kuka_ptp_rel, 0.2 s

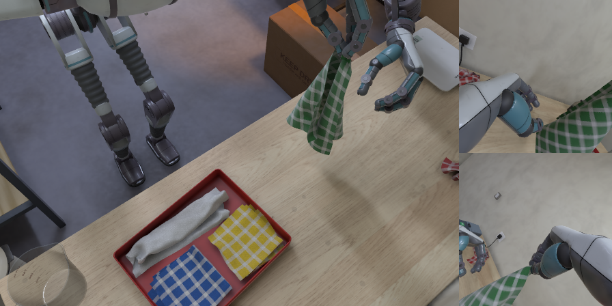R joints 146 17 -100 102 45 -57 69, 775 219 1295, 59 9 -80, 64 55 53, 0, tips 19 51 154, 30 63 155, 7 62 153. L joints 106 74 -85 92 149 -30 6, 798 357 1079, 7 -91 -41, -100 -8 0, 28, tips 21 -34 153, 30 -82 154, 6 -83 154. Torso joints 430. Base. Camera 1067 -233 1790, -41 29 -87, 58 81 0

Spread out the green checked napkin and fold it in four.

R: PTP_REL {A1 -0.70, A2 2.43, A3 0.55, A4 0.63, A5 1.35, A6 5.94, A7 -4.43}
L: PTP_REL {A1 0.05, A2 0.00, A3 -0.02, A4 0.04, A5 -0.06, A6 0.03, A7 0.06}
L: GRIP(27.8)
